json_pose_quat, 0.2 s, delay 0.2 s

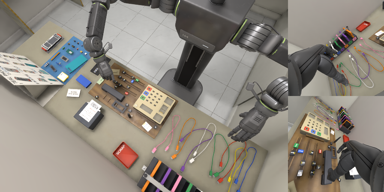R 496 -299 978, 0 1 -100, 47 88 1, 36, tips 13 5 97, 13 71 96, 5 37 63, -9 33 55, -18 33 50. L 424 332 1129, 0 0 -100, -100 0 0, 81, tips 13 10 103, 18 -89 104, 3 -90 105, -11 -90 102, -24 -88 86. Base. Camera 711 111 1738, -28 -23 -93, -58 81 -3
{"right": {"position": [0.496, -0.299, 0.978], "rotation": [0.003, -0.244, -0.970, -0.005], "gripper": 0.036, "thumb": [0.013, 0.005, 0.097], "index": [0.013, 0.071, 0.096], "middle": [0.005, 0.037, 0.063], "ring": [-0.009, 0.033, 0.055], "little": [-0.018, 0.033, 0.050]}, "left": {"position": [0.424, 0.332, 1.129], "rotation": [0.001, 0.707, -0.707, -0.001], "gripper": 0.081, "thumb": [0.013, 0.010, 0.103], "index": [0.018, -0.089, 0.104], "middle": [0.003, -0.090, 0.105], "ring": [-0.011, -0.090, 0.102], "little": [-0.024, -0.088, 0.086]}, "base": [0.000, 0.000, 0.000]}

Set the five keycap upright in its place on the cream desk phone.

{"right": {"position": [0.416, -0.318, 0.941], "rotation": [0.059, -0.104, -0.992, -0.034], "gripper": 0.020, "thumb": [0.014, 0.020, 0.089], "index": [0.014, 0.058, 0.089], "middle": [0.005, 0.037, 0.061], "ring": [-0.009, 0.034, 0.054], "little": [-0.018, 0.033, 0.049]}, "left": {"position": [0.423, 0.331, 1.130], "rotation": [0.000, 0.707, -0.707, 0.000]}}
